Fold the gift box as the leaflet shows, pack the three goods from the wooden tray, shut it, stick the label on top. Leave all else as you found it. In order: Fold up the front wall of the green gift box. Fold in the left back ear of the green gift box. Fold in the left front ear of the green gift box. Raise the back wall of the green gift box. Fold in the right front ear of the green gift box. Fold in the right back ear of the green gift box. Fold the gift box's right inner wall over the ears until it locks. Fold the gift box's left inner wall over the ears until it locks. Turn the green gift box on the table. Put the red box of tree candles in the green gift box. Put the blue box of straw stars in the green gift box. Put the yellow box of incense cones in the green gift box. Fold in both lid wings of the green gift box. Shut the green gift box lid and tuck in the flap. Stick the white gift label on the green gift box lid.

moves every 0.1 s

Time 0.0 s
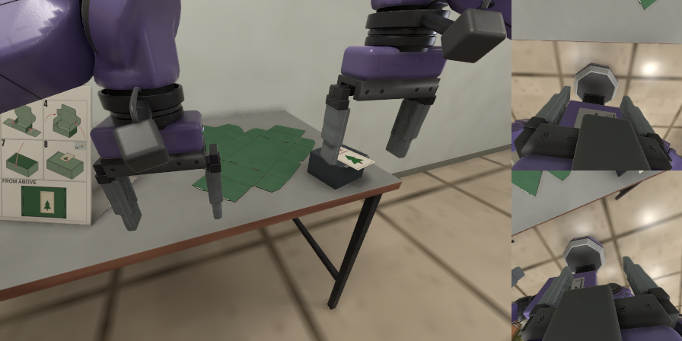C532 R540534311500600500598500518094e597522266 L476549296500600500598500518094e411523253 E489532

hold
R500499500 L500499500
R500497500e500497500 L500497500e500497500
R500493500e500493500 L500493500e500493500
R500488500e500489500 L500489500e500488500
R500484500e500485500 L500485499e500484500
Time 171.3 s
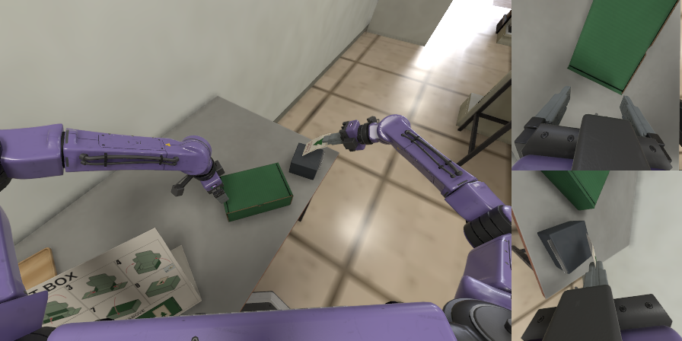C555 R566640383435564542440423525000e618594278 L471647336510598517552510415094e402553290 E497554

hold
hold
hold
R484501492500508500500 L504506516501507499460
R467501484500515500500e512494487 L507511532502514499460
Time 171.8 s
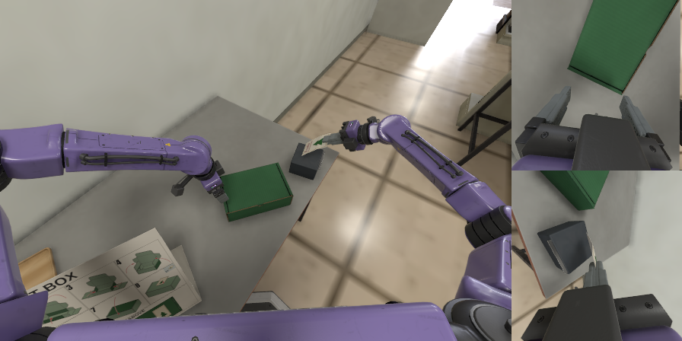C555 R565640382437564543441424526000e619593277 L471648337510598517551510414079e402553290 E497554

R453501477500520500500e514490485 L510515545502519498460
R449500474500521500500e509492491 L510515545503520498460
R448500473500520500500e502498498 L507511533502514498461
R447500473500520501500e495508503 L503505517502508499500
R449499474501521501500e488518507
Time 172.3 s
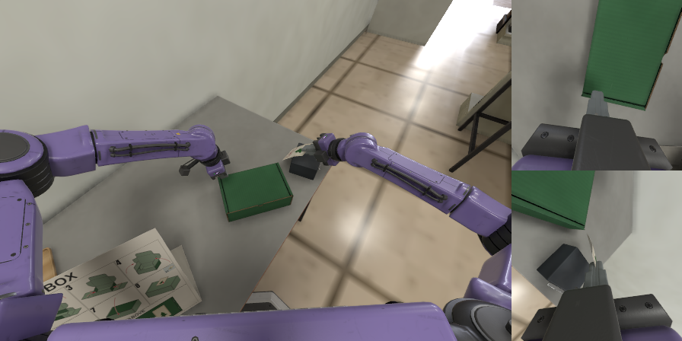C555 R544641371452565559450424543000e622591273 L474653352516597517530511405000e408562295 E497554

R450499474501522501500e481527510
R451498475501523501500e474532514
R451499476501523501500e466536517
R451499476501522500500e457538519
R451500474501522500500e449539519
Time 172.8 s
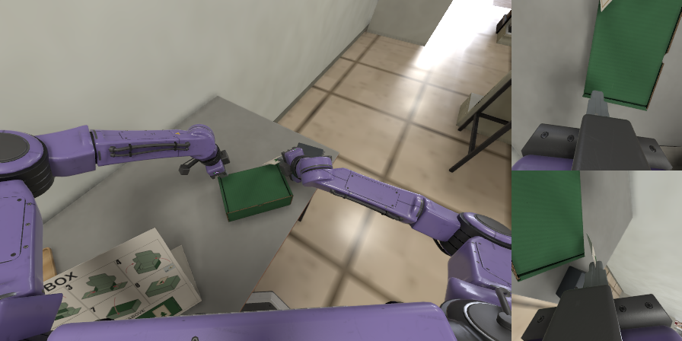C555 R523641360473564572467424555000e611605279 L474653353516597517529512405000e407562295 E497554

R451500473500522500500e441539516
R454500474500521500500e438537512
R468499481500515500500
R484500490
L501500500
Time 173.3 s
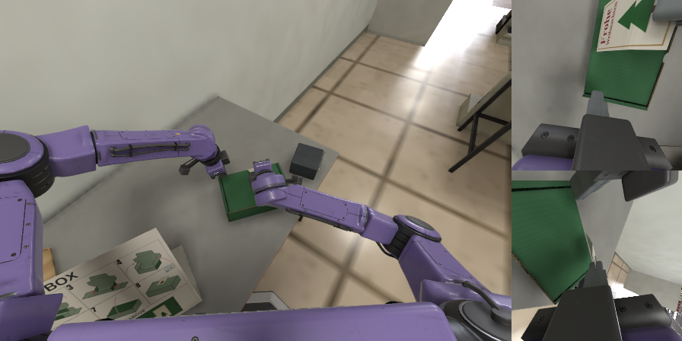C555 R506641351492564577482424562000e590618284 L475653353516597517529512405000e408562295 E497554

hold
hold
R500500500
hold
L499500500
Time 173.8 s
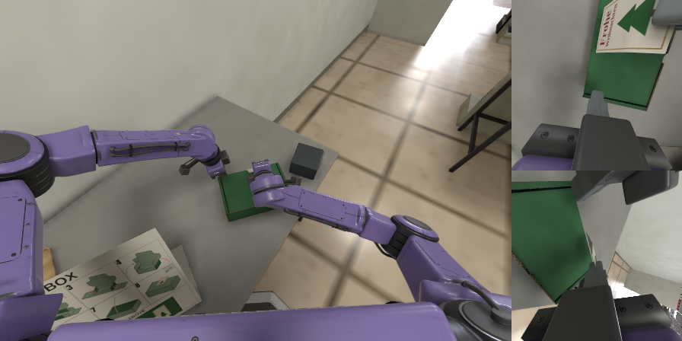C555 R506641351493564577482424562000e589618284 L474653353516597517529512405000e408562295 E497554

hold
hold
R500508499
R500517497500499500500
R502525490
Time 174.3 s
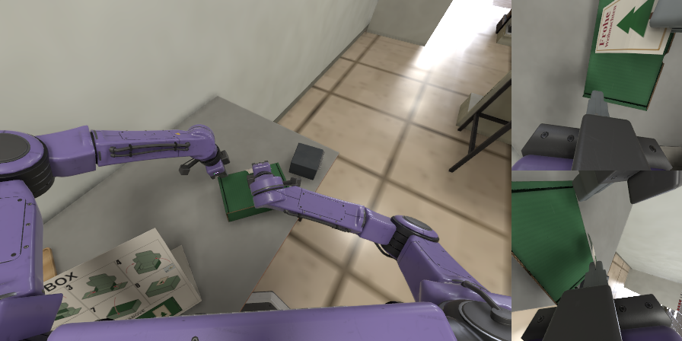C555 R506643351493564577482424562000e590618284 L474653353516597517529512405000e408562295 E497554

R505528483
R506529478e510508485
R507529479 L504500500
R505528482e508503491 L522503505
R504525487e507497499 L544507510500499500500
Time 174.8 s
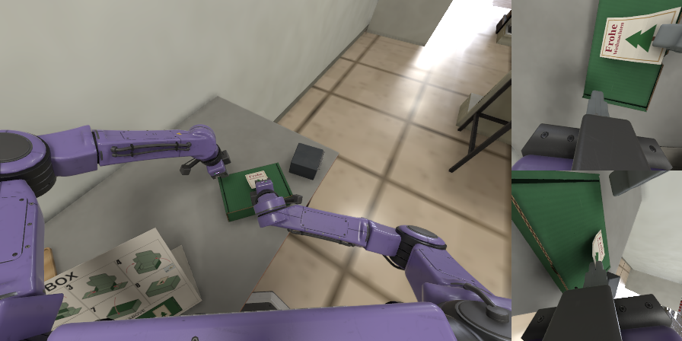C554 R508655343492564577482424562000e594621279 L476653353516597517529512405000e409563296 E497554

R503520493e505494504 L560509514
R502514497e503494506 L565511515500499500500
R501507499e502495504 L557519512
L544527509
L526525505
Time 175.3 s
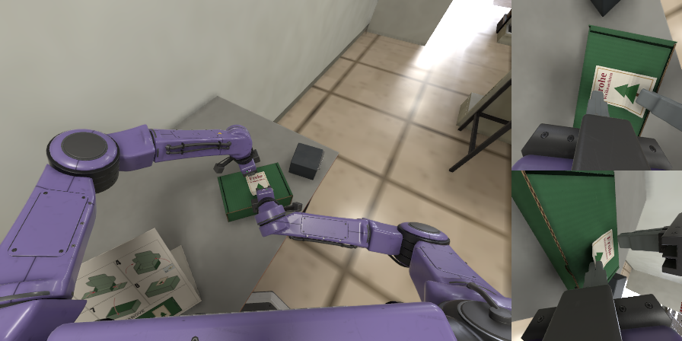C555 R509661341492564577482424562000e594619280 L500660359516597517530511405000e431570303 E497554

L511518503
L503511501
L500508500
R500499500 L500506500
R500499500500500500513e502495505
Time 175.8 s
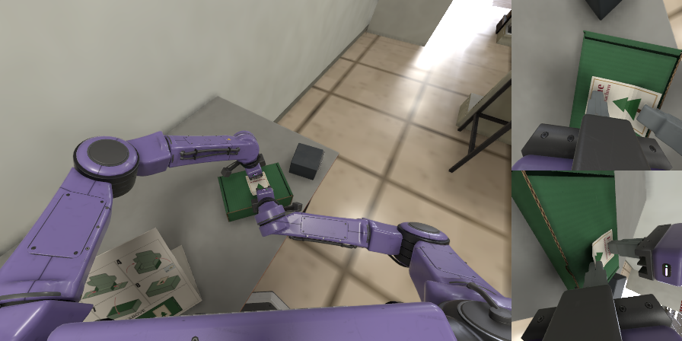C554 R509661341492564577482423562000e595619281 L503665360516597518530512406000e436574303 E497554

R500499500
R500498498
R502490489 L499505501500499500500
R506482481 L499503500
R520478479 L499496498e496497500
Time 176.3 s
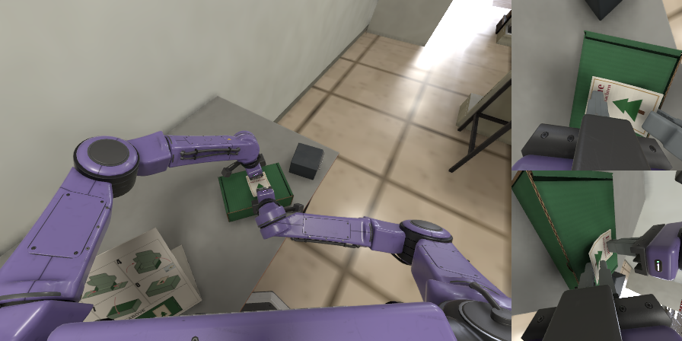C554 R509658338492564577482423562013e596617281 L504665359516597518531512406000e436573303 E497554

R536478484 L501490493e494492500
R551480491500500500500 L505489481e492488500
R559480494500500500540 L509494470e493488500
R562481495500500500540e554459470 L508506473e498495500
R559482495500500500538e549457467 L505514485
